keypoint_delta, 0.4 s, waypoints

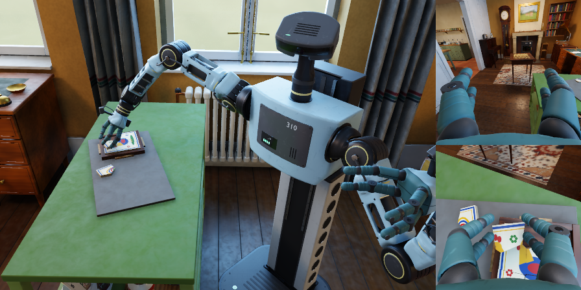R -451 789 1244, -49 80 -35, -46 11 88, 42, tips 19 -30 130, 19 29 130, -19 33 131, -19 -33 131. L 273 403 461, -98 7 -18, -18 7 98, 112, tips 19 66 131, 19 -66 131, -19 -66 131, -19 66 131. Base. Camera 1644, 1 54 84, 100 -2 0

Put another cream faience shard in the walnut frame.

R484512540471499525499500526i500500500m500495499r500505499 L500500500 B500500500
